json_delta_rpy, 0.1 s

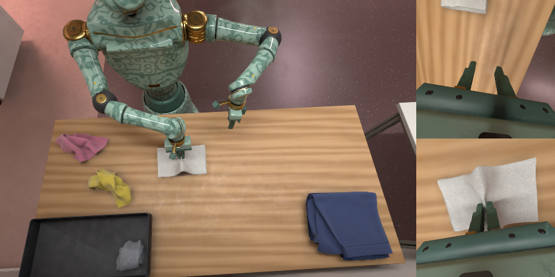R 553 116 70, 26 1 -97, 1 -100 -1, 7. L 448 354 162, 17 -11 -98, -98 11 -19, 39. Base. Camera 882 211 1108, -36 3 -93, 10 99 0

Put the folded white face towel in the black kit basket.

{"right": {"position": {"x": -0.1, "y": 0.0, "z": 10.3}, "grip": 0.05}}
